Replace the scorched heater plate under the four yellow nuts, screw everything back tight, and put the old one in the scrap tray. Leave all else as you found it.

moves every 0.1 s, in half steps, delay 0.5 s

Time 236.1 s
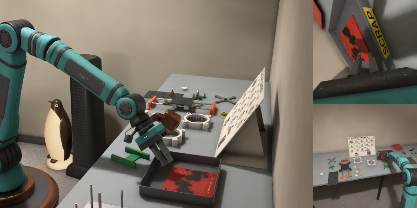C521 R509661537556574464438567541021

hold
R493482505
R490466505
R488446495497502497500
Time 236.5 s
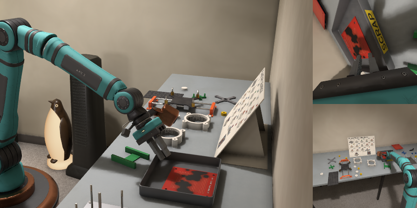C521 R507657538556575464438567541021

R493438478494506495500
R509446433489512488500
R527460392484516482500
R541474356479520478500
R546478342478522477500
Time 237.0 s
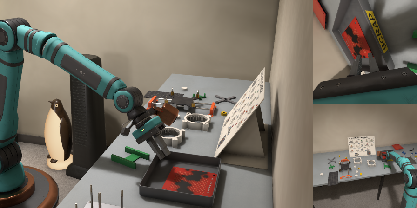C521 R506656539556575464438567541021

R548476339476524476500
R547476338476524476540
R547476340473522476540
R546476339473522476540
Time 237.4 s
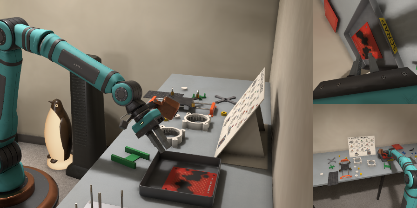C521 R508647530558570457443572541021

R546476339475522474532
R544476343476522476500
R537478366479520478500
R529480399482516484500
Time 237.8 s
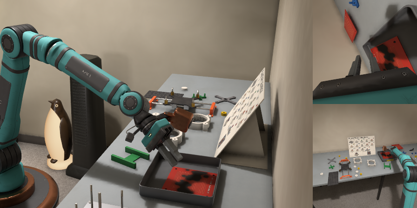C521 R516644503559556441459583537035

R515484441488510489500
R506490473
hold
hold
